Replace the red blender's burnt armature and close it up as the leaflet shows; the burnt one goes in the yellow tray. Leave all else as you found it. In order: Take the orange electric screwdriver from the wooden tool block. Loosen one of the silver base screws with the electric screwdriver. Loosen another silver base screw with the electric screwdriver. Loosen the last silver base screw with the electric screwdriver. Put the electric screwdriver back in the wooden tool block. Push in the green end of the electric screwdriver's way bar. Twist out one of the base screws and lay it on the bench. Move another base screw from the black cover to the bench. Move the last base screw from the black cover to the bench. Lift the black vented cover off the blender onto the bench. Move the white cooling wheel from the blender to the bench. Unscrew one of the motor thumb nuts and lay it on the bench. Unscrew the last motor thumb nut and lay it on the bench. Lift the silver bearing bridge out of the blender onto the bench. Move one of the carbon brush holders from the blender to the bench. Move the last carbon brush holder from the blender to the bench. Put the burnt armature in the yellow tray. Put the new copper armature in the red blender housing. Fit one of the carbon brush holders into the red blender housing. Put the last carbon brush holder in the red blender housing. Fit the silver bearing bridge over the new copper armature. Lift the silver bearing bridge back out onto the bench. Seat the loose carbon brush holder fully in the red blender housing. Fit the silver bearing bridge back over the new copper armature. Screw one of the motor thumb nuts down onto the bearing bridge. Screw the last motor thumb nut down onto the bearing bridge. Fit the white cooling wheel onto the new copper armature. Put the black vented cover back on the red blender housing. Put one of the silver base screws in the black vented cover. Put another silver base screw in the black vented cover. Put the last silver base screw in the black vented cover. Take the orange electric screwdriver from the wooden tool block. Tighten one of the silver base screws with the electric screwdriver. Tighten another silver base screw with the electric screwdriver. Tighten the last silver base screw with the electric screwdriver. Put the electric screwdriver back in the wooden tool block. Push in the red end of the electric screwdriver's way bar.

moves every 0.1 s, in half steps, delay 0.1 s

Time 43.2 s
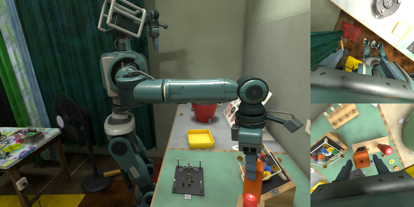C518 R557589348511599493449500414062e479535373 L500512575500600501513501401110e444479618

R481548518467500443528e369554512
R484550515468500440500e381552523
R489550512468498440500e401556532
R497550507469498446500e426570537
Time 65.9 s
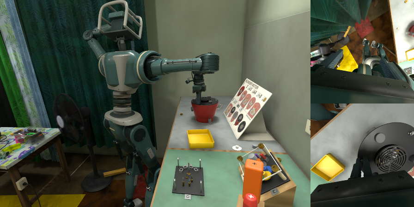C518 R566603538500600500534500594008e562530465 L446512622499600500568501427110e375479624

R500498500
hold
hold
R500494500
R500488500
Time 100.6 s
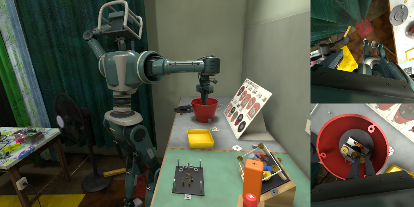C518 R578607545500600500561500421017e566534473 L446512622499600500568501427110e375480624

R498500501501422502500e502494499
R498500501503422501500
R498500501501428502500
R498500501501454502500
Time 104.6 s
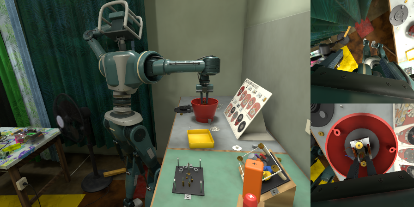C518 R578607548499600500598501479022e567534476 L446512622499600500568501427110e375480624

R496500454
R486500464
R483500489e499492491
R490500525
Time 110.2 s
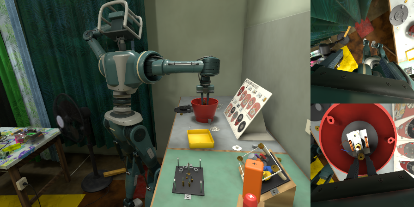C518 R577607542499600500598501479022e565534470 L446512622499600500568501427110e375479624

R505500547e518496546
R512500536
R514500510
R507500474
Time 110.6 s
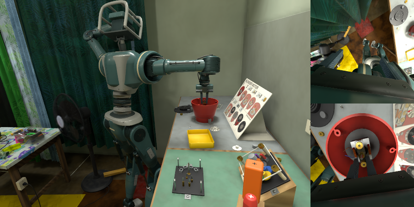C518 R579607548499600500598501479022e567534476 L446512622499600500568501427110e375480624

R496500454
R496500464
R500500486
hold
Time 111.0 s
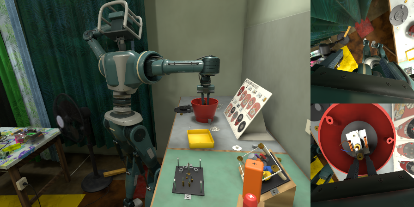C518 R578607542499600500598501479022e565534470 L446512622500600500568501427110e375480624

hold
hold
R492500503
R484500508
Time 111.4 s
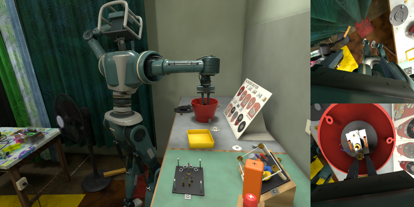C518 R578607542499600500598501479022e565534470 L446512622499600500568501427110e375480624

R490500528
R505500544
R512500536
R514500510
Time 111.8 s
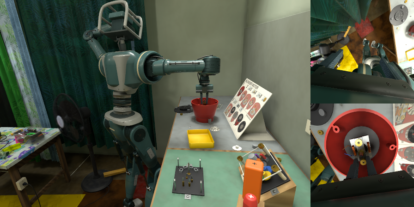C518 R578607548499600500598501479022e567534475 L446512622499600500568501427110e375480624

R508500476
R496500454
R484500465
R483500492
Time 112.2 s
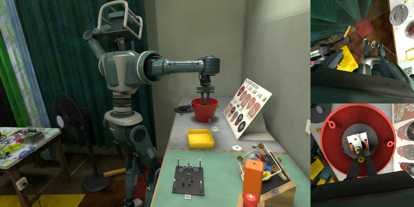C518 R578607543499600500598501479022e566534472 L446512622499600500568501427110e375480624

R492500527
R504500543
R504500524
R503500493
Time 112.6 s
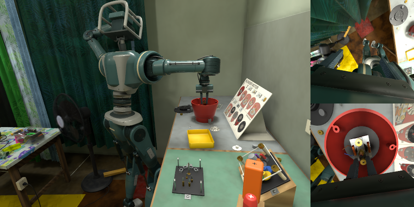C518 R578607547499600500598501479022e567534474 L447512622499600500568501427110e375480624

R501500483
R502500492500500500491
R500502500
hold
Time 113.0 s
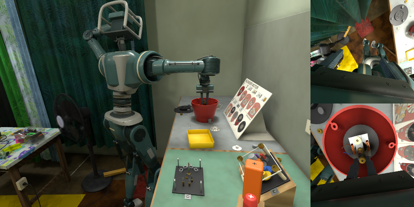C518 R578607545499600500598501479022e566534473 L446512622499600500568501427110e375480624

hold
hold
hold
hold
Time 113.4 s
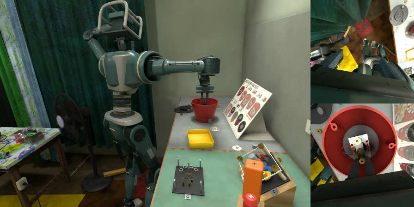C518 R578607545499600500598501479017e566534473 L446512622499600500568501427110e375480624

hold
R498500501500498500500
R498498501500484500500e503492501
R498496501500470500500
R498496501500462500500
R498496501501464502500
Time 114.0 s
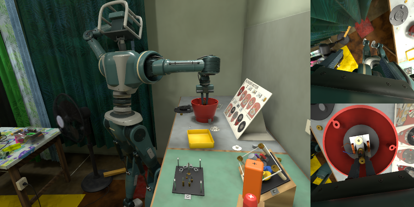C518 R578607545500600500599500489017e566533474 L446512622499600500568501427110e375479624

R498496501501476502500
hold
hold
hold
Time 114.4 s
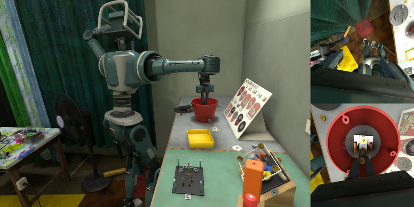C518 R578607545499600500600501507017e566533474 L446512622499600500568501427110e375479624

R499486498
R499474496500502500500
R502464477500504500500
R505468453500508500500
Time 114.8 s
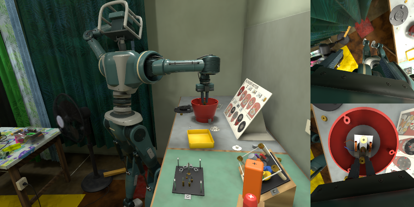C518 R578604545499600500600501507017e566533473 L446512622499600500568501427110e375479624

R510488424500510500500
R512510406500512500500
R511530397500512500500
R510540400500512500500
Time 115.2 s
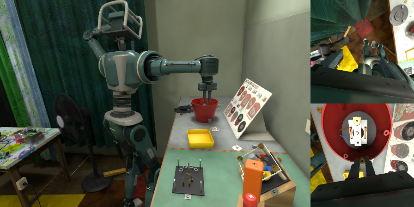C518 R579601531499600501600501500017e559533460 L446512622499600500568501427110e375480624

R511552404497514499500
R511560411497514499500
R509572422500512500500
R506582436500512500500
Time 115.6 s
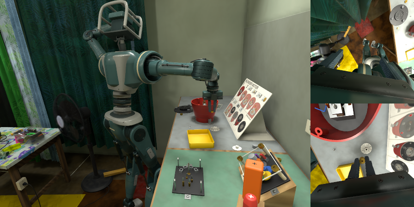C518 R581612510499600500600501490017e549535447 L446512622499600500568501427110e375480624

R505590453500512500500
R503590469500512500500
R502576484502510499500
R500556493502506499500
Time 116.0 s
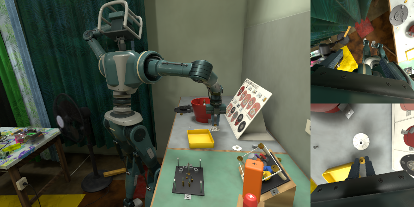C518 R582630500499600500598501482017e548536446 L446512622499600500568501427110e375480624

R501538497500504500500
R500526500
R501514502
R500506500
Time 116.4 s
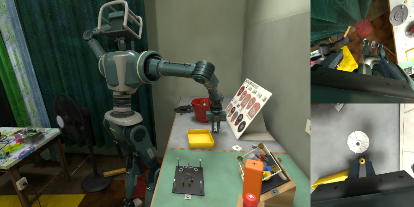C518 R583639499499600500598501478017e551537449 L446512622499600500568501427110e375480624

hold
hold
R502502499
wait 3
R500500500
hold
hold
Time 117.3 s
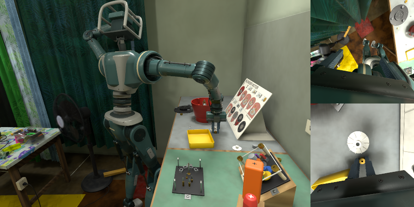C518 R583639499499600500598501478017e551537449 L446512622499600500568501427110e375480624

hold
R500500500500500500510
R500500500500500500509
hold
hold
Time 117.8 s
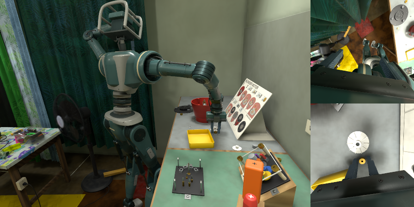C518 R583639499499600500598501478026e551537449 L446512622499600500568501427110e375479624

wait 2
R498478501500504500500
R499452503500508500500
R501420512500518500500
R498402523500528500500
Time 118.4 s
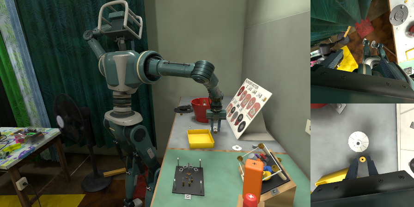C518 R583634499499600500597501476026e549536447 L446512622499600500568501427110e375479624

R498398540499532498500
R499404556499534498500
R497416576500534500500
R497428590498534501500
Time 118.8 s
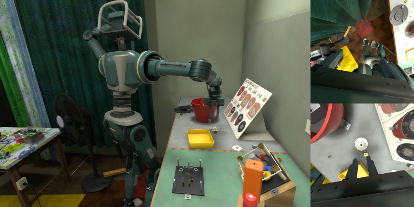C518 R582614507500600500589500455026e547534445 L446512622499600500568501427110e375479624

R497444600498534501500
R497458608500532500500
R496468610500532500500e556492585 Le500500500
R496472613500534500500
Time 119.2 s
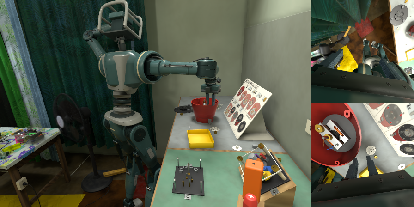C518 R582601527500600500576500435026e557535457 L446512622499600500568501427110e375479624

R496480613500534500500
R495492609500532500500
R495510590502528499500
R496524563502522499500
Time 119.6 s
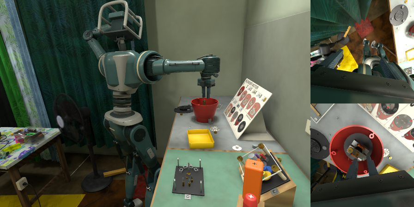C518 R581597551500600499558500419026e568533478 L446512622499600500568501427110e375479624

R499520532
R501508509500504500500
hold
hold
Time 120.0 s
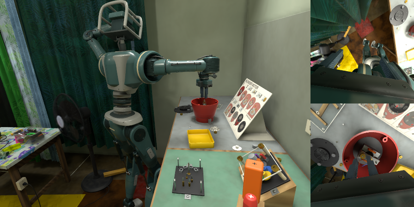C518 R581600559500600500550500413026e570535486 L446512622499600500568501427110e375479624

R502516499
R502532499
R502536499501500502500
R502526499
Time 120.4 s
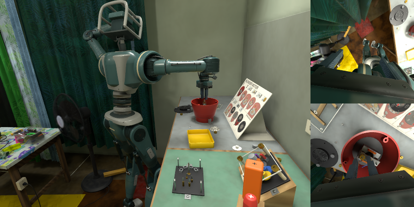C518 R581604559500600500550500413026e570536486 L446512622499600500568501427110e375479624

R500514500
hold
hold
R500500500500500500482
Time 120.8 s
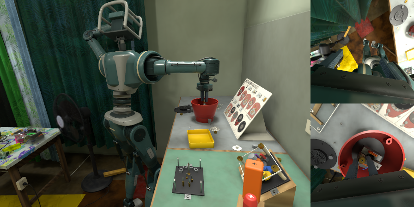C518 R581607559500600500550500413026e570537486 L446512622499600500568501427110e375479624

hold
hold
hold
hold
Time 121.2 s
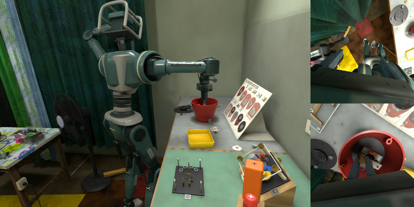C518 R581607559500600500550500413017e570537486 L446512622499600500568501427110e375479624

hold
R500500500500468500500
R500500500500438500500e501490502
R500500500500422500500
R500500500500424500500
